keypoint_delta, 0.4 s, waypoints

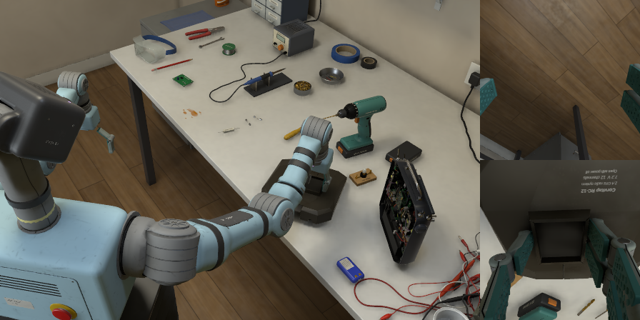R 206 966 942, 9 97 21, -90 -1 43, 55. L -439 970 1082, 0 100 0, -98 0 18, 120. Camera 1043, 0 68 73, 100 0 0

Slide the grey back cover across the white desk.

R524506477487499518494500486 L500500500
